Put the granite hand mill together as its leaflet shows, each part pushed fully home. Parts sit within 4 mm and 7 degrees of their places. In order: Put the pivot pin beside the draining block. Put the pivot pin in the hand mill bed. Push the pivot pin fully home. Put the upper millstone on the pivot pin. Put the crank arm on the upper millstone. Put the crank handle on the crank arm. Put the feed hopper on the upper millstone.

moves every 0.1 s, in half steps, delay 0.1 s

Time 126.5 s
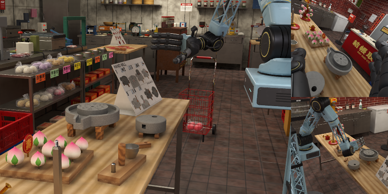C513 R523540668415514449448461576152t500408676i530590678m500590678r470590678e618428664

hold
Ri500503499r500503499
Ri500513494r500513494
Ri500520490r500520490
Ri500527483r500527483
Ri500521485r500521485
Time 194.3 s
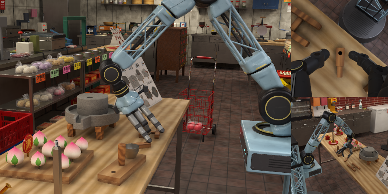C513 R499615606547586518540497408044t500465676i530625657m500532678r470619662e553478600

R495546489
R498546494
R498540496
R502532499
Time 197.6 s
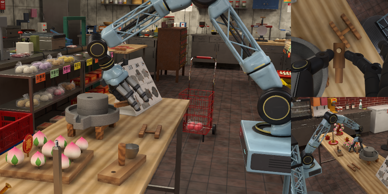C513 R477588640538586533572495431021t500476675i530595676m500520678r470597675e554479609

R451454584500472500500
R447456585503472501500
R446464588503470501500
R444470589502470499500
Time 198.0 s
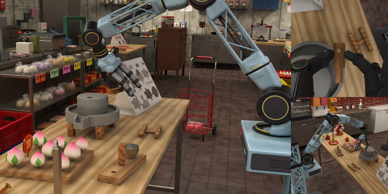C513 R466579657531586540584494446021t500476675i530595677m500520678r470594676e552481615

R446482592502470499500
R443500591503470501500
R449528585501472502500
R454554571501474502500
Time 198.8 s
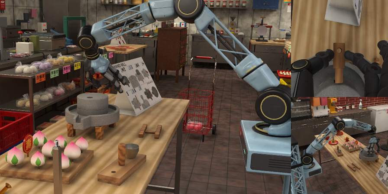C513 R449588685519585549596494474021t500476675i530595677m500520678r470594676e543493626

R500522500t500522491m500466483
Rt500517494i500498501m500473489r500498501
Rt500511496i500496501m500481493r500496502
Ri500498501m500482494r500498501
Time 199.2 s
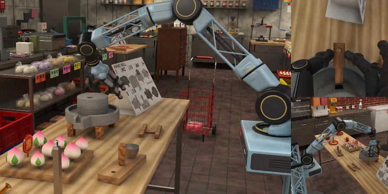C513 R449593685518585549597494475021t500476675i530594677m500520678r470594677e542494626

Rm500482493r500501500
R500496496498500501500i500502499
R501494491498502501500
R501494491498502501500
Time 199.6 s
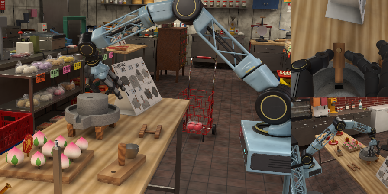C513 R449593685517586548597494475022t500475675i530593677m500521678r470594677e543494626

R499500492
R500500494
R500500494
R500498494
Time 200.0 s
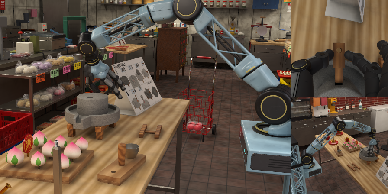C513 R449592684518586548596495474022t500475675i530593677m500521678r470594677e543494626

R498500494
R498500494
R499500492
R499500492
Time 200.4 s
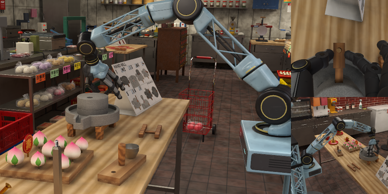C513 R448592682518586548597495474022t500475675i530594677m500521678r470594677e543494625

R498500490
R500500500t500514496i500501500m500478491r500501499
Rt500515495m500476490
hold
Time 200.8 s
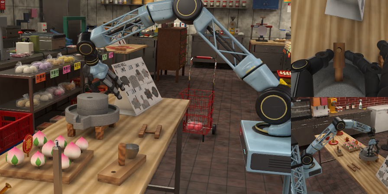C513 R448592682518586548596495474022t500475675i530594677m500521678r470594677e543494625

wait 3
Rt500512496i500499500m500479492r500499501
R498500496t500511497m500482493
R499500492
R497500488t500511496
R496500486t500514495i500501500m500478491r500500499
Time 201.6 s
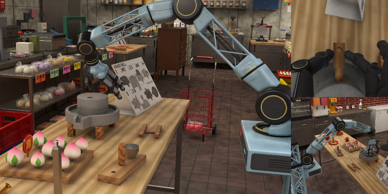C513 R448592682518586548596495474022t500475676i530593677m500521678r470594677e543494625

R495500483t500517494m500474489
R496500480t500519493m500471487
R496500480t500521491m500467484r500501500
R496500480t500524490m500464482
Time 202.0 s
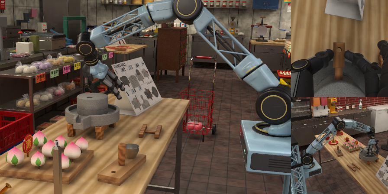C513 R448592680518586548596495474022t500475676i530595677m500520678r470594676e542493624

R493500479t500525489m500463480
R493500479
R495500478
R495500478
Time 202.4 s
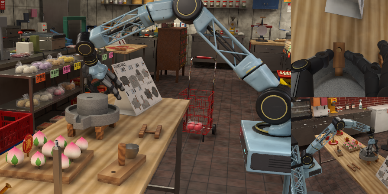C513 R447592678518586548596495474021t500475675i530595677m500520678r470595676e542493623

R494498476
R493500477
R494500476
R495500478
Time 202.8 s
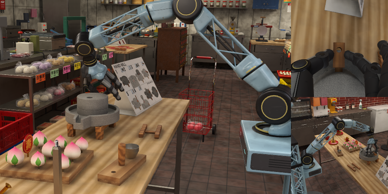C513 R447592676518586548596495474021t500475675i530595677m500520678r470595676e542493622

hold
hold
R495500489
hold
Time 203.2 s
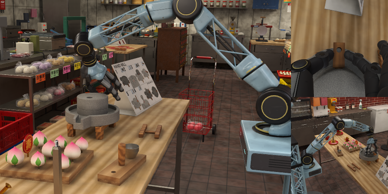C513 R447592675518586548596495474021t500476675i530595677m500520678r470595676e542493622

hold
R496498486
R495498483
R493500479
R493500479
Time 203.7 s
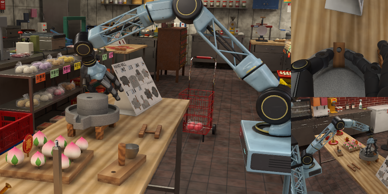C513 R447592674518586548596495474021t500475675i530595677m500520678r470595676e541493621

R495500478
hold
hold
hold
R492498486
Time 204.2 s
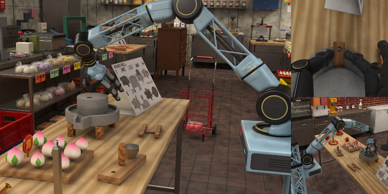C513 R447592674518586548596495474021t500475675i530595677m500520678r470595676e541493621

R492498492
R492500497
R494500500
R493500503
